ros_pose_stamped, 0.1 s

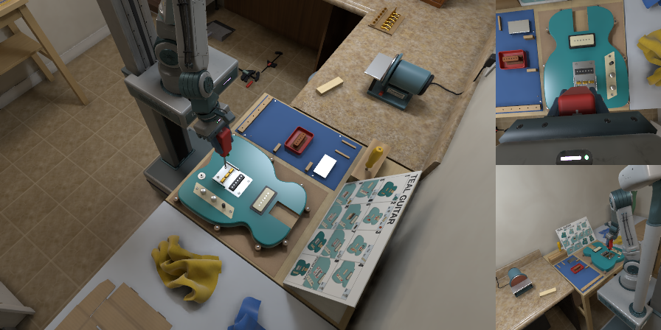R 400 -172 209, 33 1 -95, 0 -100 -1, 42. Base. Camera 747 -555 988, -28 41 -87, 82 58 1
pose: {position: {x: 0.3997, y: -0.1725, z: 0.2091}, orientation: {x: -0.986, y: 0.002, z: -0.165, w: 0.007}}
gripper: {position: 0.0418}
base: {forward: 0.0000, left: 0.0000, turn_left: 0.000}

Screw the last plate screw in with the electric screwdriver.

pose: {position: {x: 0.4004, y: -0.1716, z: 0.2001}, orientation: {x: -0.986, y: 0.002, z: -0.164, w: 0.004}}
gripper: {position: 0.0319}
